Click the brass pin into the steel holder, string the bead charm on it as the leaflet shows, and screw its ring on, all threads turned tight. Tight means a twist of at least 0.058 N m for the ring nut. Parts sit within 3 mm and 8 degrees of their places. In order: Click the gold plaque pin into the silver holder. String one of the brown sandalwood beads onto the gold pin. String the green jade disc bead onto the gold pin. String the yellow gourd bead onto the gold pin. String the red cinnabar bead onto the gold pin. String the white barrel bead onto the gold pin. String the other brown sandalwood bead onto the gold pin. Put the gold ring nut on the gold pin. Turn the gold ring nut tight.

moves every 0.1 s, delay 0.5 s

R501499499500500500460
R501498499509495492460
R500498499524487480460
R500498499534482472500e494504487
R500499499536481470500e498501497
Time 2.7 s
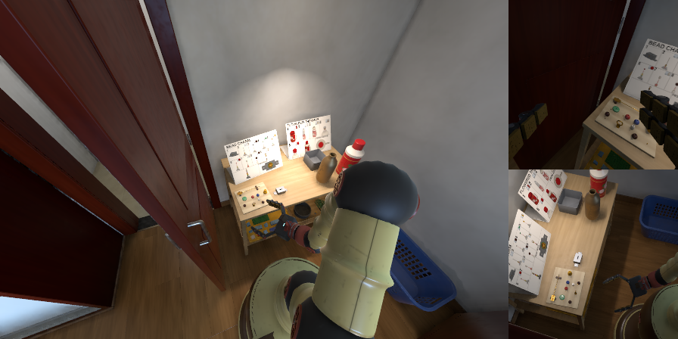C547 R508688348429539558555478581132e549559289

R501499500535481470460e499499499
R501499500535480470460e499500499
R501499499536480470460e500500500
R501499499536480470460e500499501
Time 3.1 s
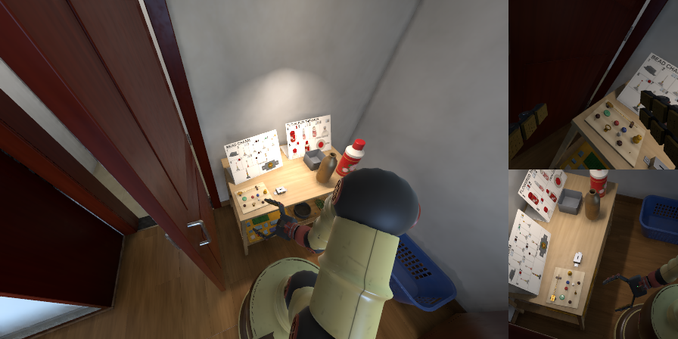C547 R508688348429538559532443576130e548560285

R501499499536481470460e501499503
R501498499536481470460e500499502
R501499499536480470460e500499501
R501499499536480470460e499500499
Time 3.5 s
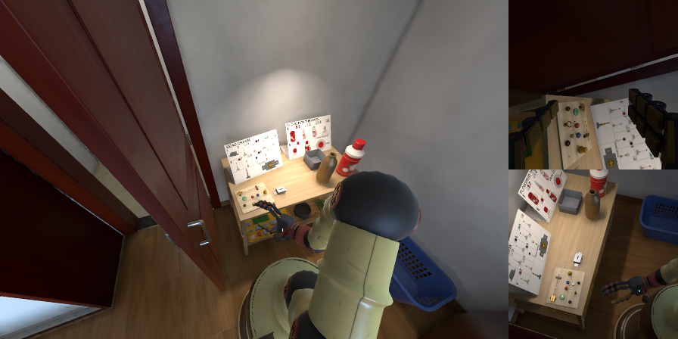C547 R508688348429539558480409536097e547560284

R500501504527483476460e499500503
R499503510514488485462
R497507517505489489500
R496511522503488489500
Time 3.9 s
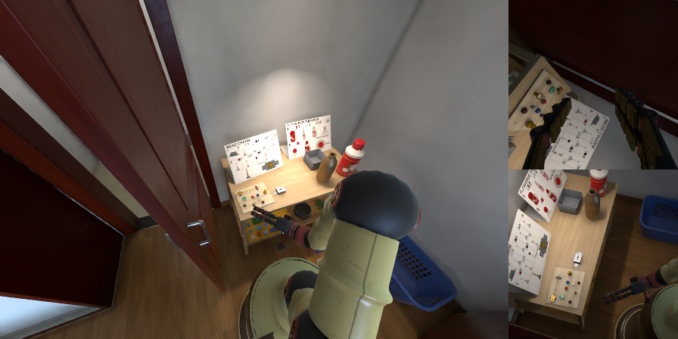C547 R508688348429539558439424476060e548560285

R497513526503487488500
R497513527504487487500
R497512527504486486500
R497512526503486486500
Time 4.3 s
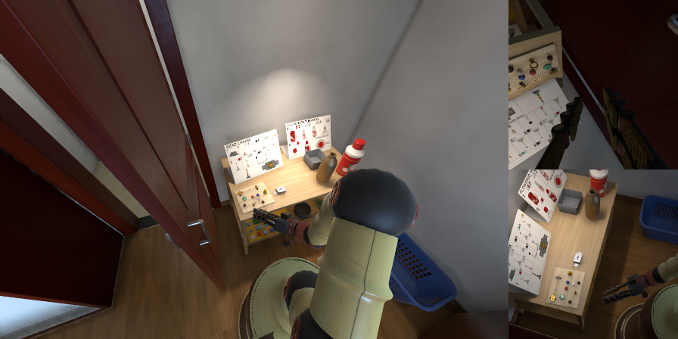C547 R507690353427543554431452445024e547560288

R497512526503487487500
R497512526504487487500
R497512526504486486500
R496512527504486486500
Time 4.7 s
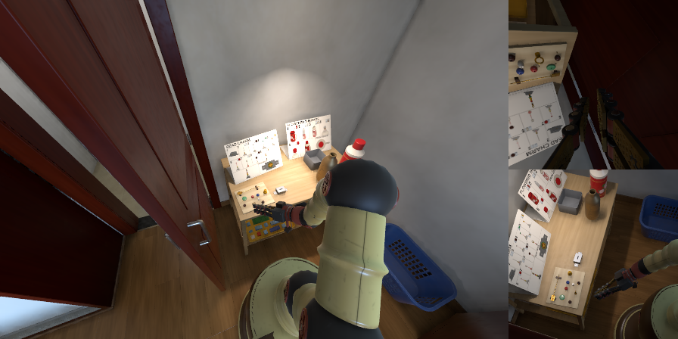C547 R505696364426554541437468429013e546563296

R496512527504487487500
R497512526504487487500
R497512526504486486500
R496512526504486486500
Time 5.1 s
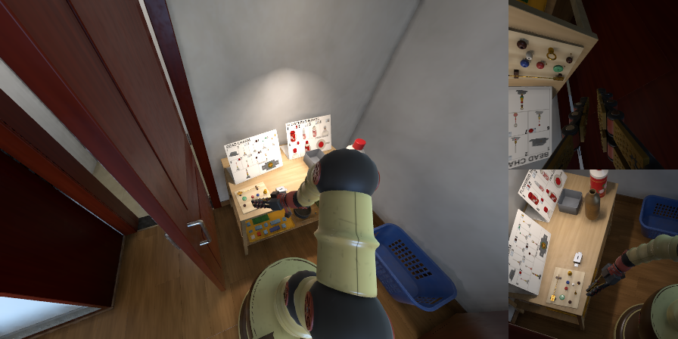C547 R504702376431566529449483416013e544565305

R496513527504487487500
R497513527504487487500
R497512526505486487500
R496511526505486487500
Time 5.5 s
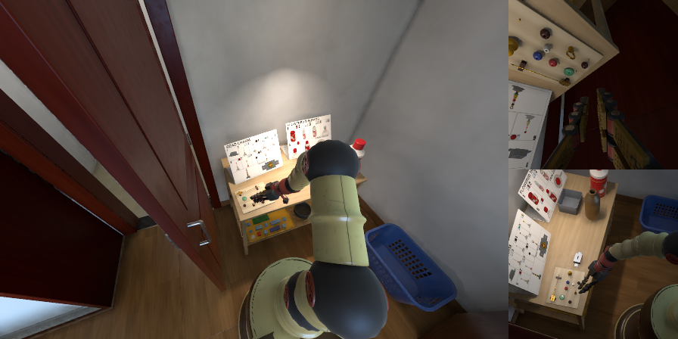C548 R502708387440578519466497406013e541568315

R496512526504487487500
R497512527504487486500
R497512527504486486500
R497512527505486487500
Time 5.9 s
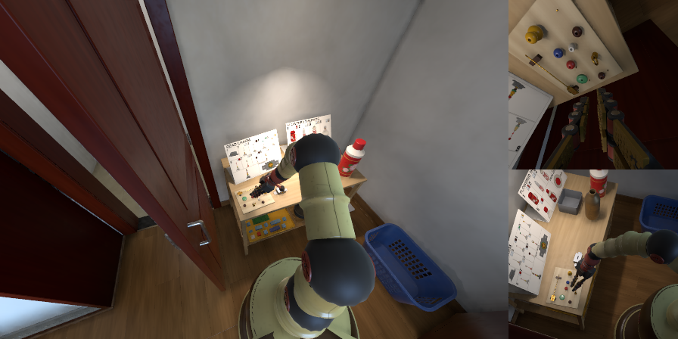C548 R500715399452587513487507401013e536572325

R497512526505486487500
R496512526504486486500
R497514525504488487500
R497519521504489489500
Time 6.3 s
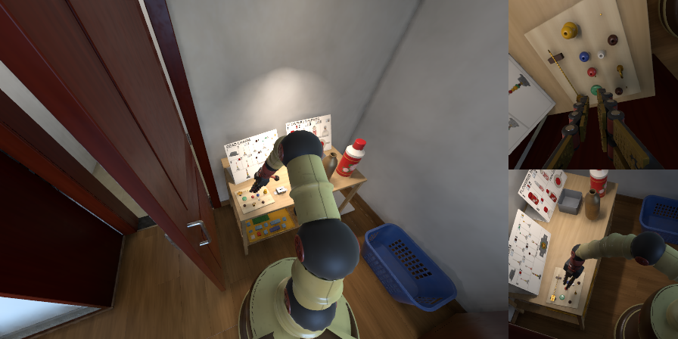C548 R499721411468594509510513401013e530576335

R499520514503492493500
R499517506502496496500
R501510501
R501503499
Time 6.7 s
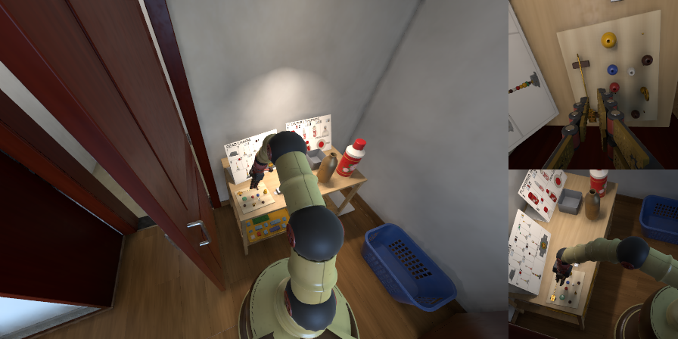C548 R498727422485598510532514406013e523583343

hold
R500499498
hold
hold
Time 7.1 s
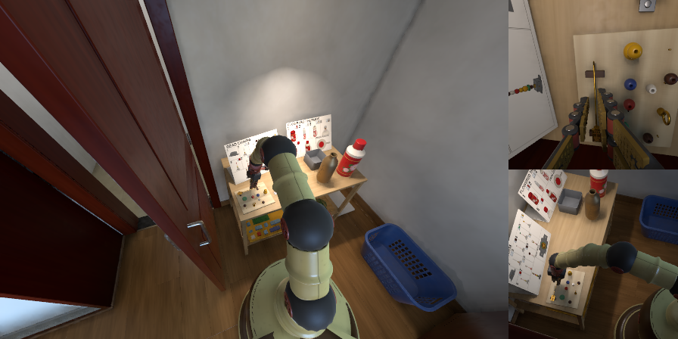C548 R497735426491599511540514410013e520590347

hold
R500497498
hold
hold
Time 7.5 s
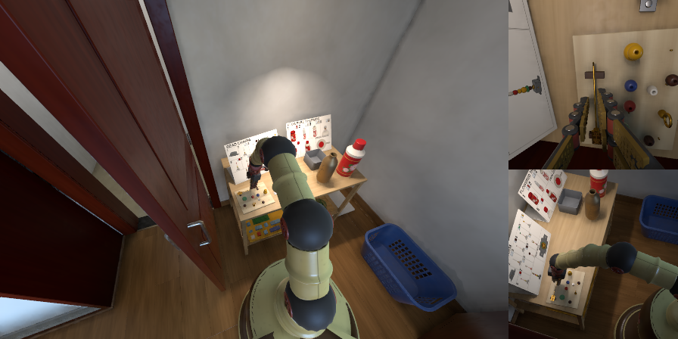C548 R497735426491599512540514410013e520590347

hold
R498505498
R496511498
R495515498
R496513499500500500500
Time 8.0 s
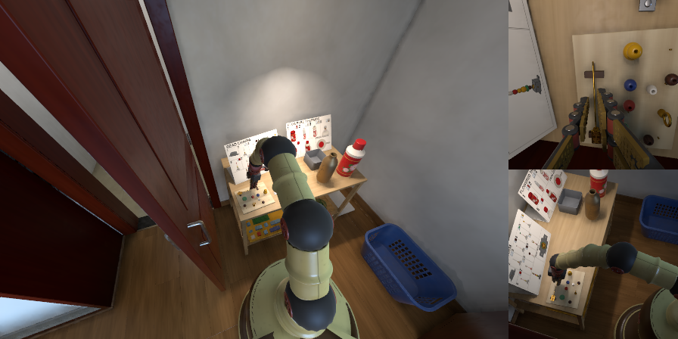C548 R497735426491599512540514410013e520590347

R498512499
R499509499
hold
R500500499
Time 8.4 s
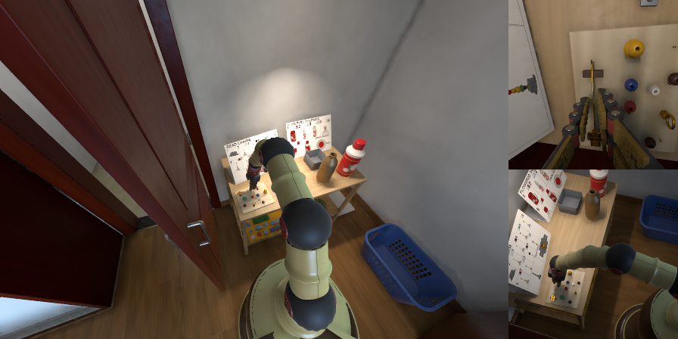C548 R496739426491599511540514410013e519593348

hold
hold
R500498499500500500487
hold
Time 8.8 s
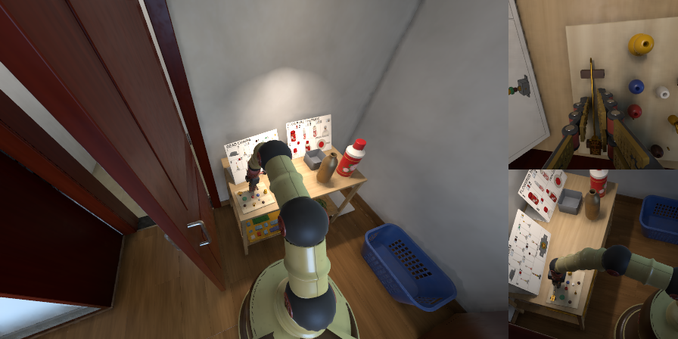C548 R495743426491599511540514409013e518596350

hold
hold
hold
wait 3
R500497499
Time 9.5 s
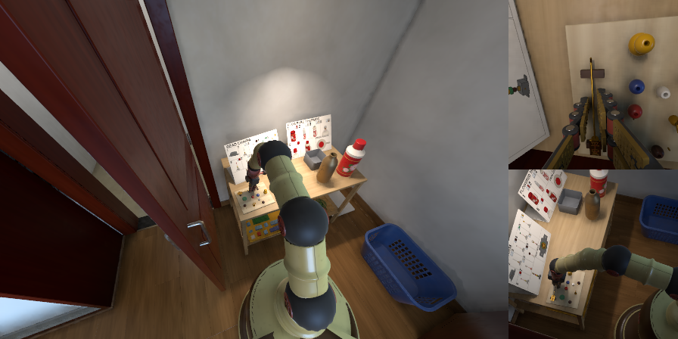C548 R495743426491599511540514409007e518596350

R500491499
R501482499
R504470499500501500500
R509461499499503500500
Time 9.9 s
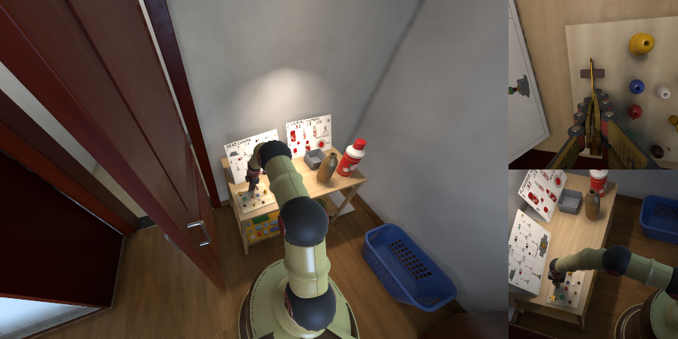C548 R495744426491599511540514409002e518596350

R521462497499508501500
R533468496498513502500
R541476496498516502500
R541481497498516501500
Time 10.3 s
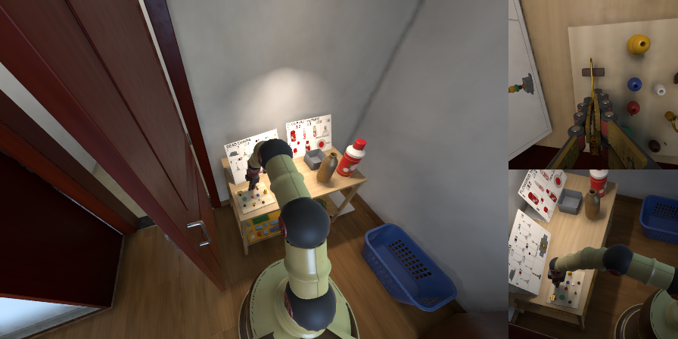C548 R496737426491599511540514409002e519591347

R536486496498514501500
R530488497499512501500
R522491497499509500500
R514493498499510500500
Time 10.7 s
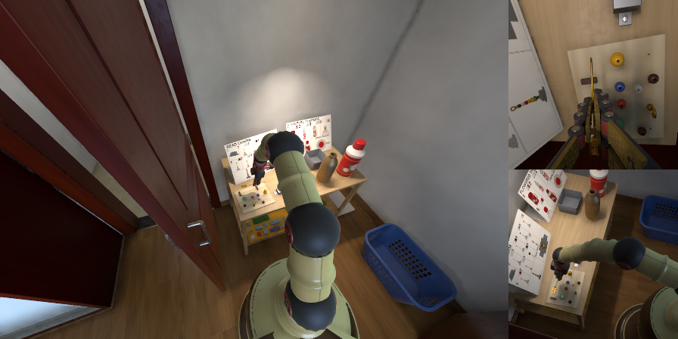C548 R508724425491599511524513404002e526581343

R506495498498525503500
R502497498496544505500
R500498498495553506500
R499499499495555506500
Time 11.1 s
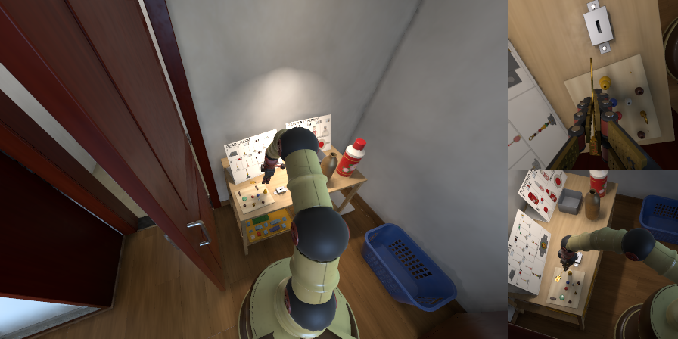C548 R521719424491599511506512401002e533578341

R500498499495555506500
R500498499495555506500
R500498499495556507500
R499498498496556507500
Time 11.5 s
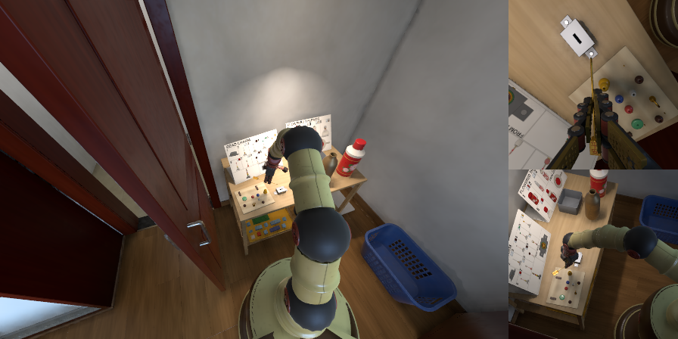C548 R522719424491599511452505412002e534577341

R500498498496555506500
R500498499495555506500
R499498499495556507500
R499498499495556507500
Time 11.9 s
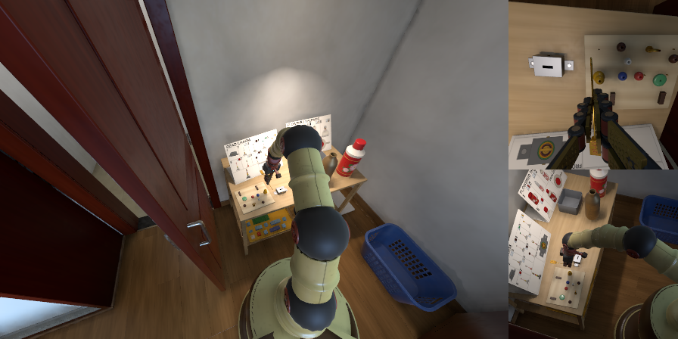C548 R522719424491599511403494475002e534576341

R500498499496555506500
R500498499495555506500
R500498498495556506500
R500498499496552506500
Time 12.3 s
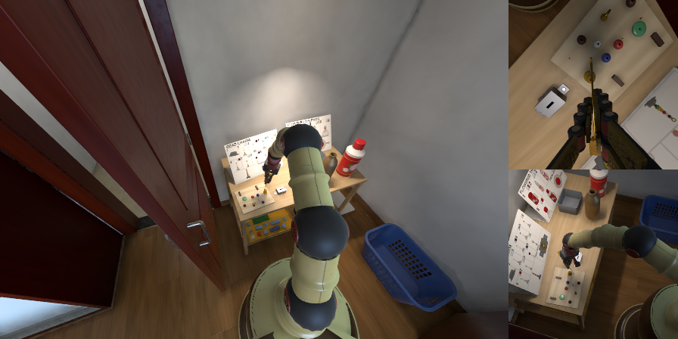C548 R522719424491599511417487554002e534576342

R502497499499534507500
R504495498503516509500
R508493497507508512500
R510491498509508514500
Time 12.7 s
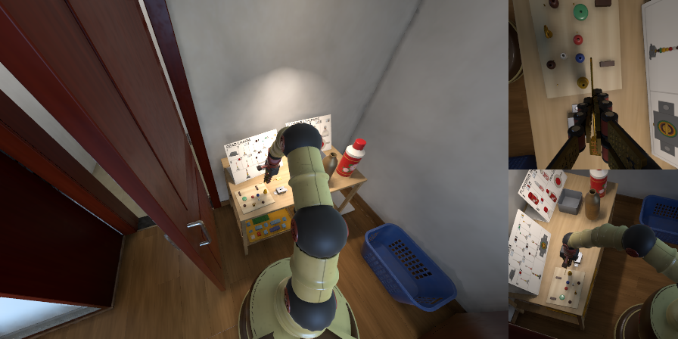C548 R523718424491599511484488598002e534575342

R511490499510508515500
R511491499510508515500
R510492499510508515500
R510491499510508515500
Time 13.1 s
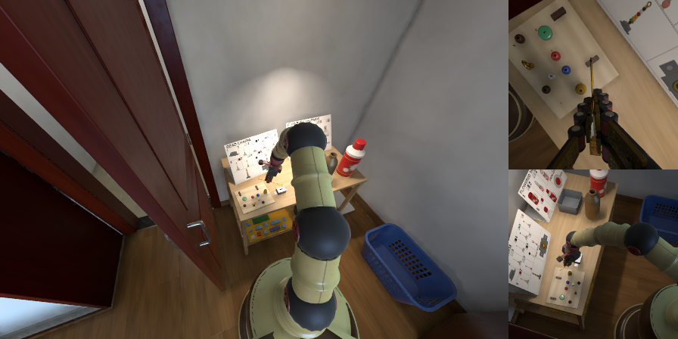C548 R524718423482597517520487597002e538574339

R511491499510508515500
R511491498510508515500
R511491498510508515500
R510491499510509515500
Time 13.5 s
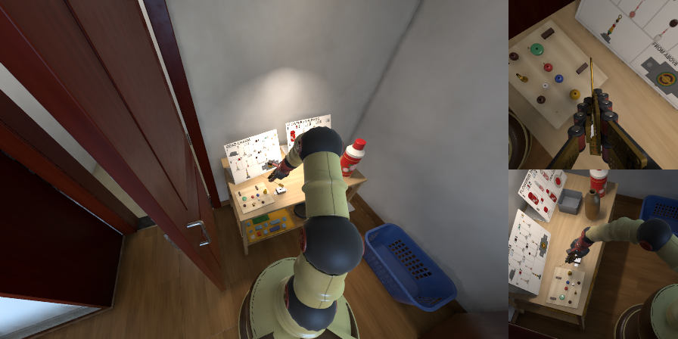C548 R528715424465588533536480591002e546574332

R510491499510509515500
R511491498510508515500
R512490499510508515500
R511491499510509515500
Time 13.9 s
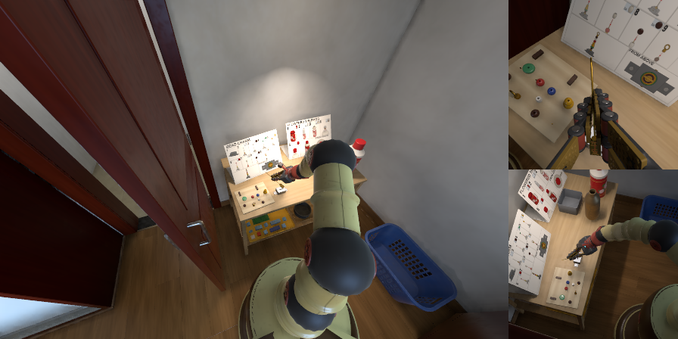C548 R533712424452573549551478583002e552579325

R511491499510509515500
R511491498510508514500
R511491497510508515500
R510491498510509515500
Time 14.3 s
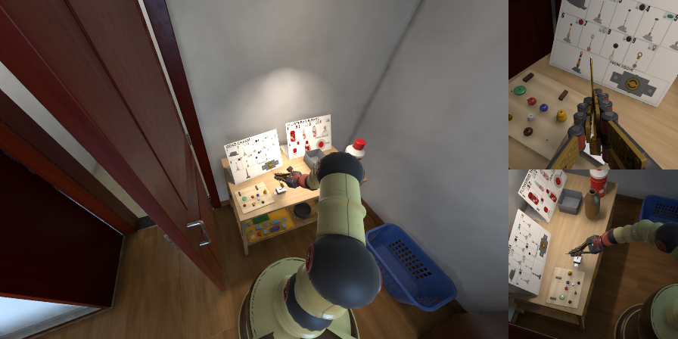C548 R538708424445554564566480572002e557586322

R510491498510509515500
R510493498510508515500
R509500497509507513500
R507508498507506511500
